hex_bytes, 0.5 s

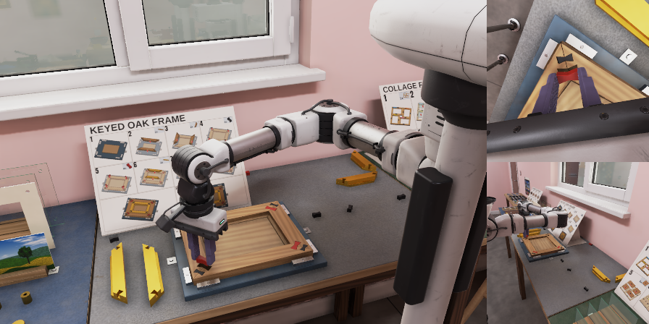R -114 548 665, -1 100 0, -88 0 47, 29. Base. Camera 613, -2 44 90, 100 5 0

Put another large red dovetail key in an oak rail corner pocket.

80380287E800800800FFF800800800
